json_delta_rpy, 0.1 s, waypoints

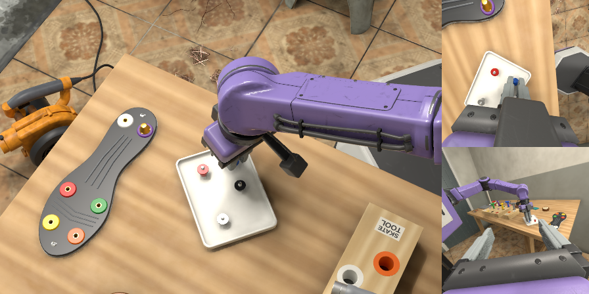R 459 -229 976, 15 99 -7, 99 -15 0, 94. L 589 138 793, 5 -17 -98, -96 -28 0, 11. Camera 757 623 1738, -14 -47 -87, -94 35 -3

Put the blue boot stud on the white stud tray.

{"right": {"position": {"x": 0.3, "y": 0.2, "z": 0.0}}, "left": {"position": {"x": -0.2, "y": 0.3, "z": -3.7}, "rotation": {"roll": 0.2, "pitch": -0.4, "yaw": 0.1}, "grip": 0.00}}
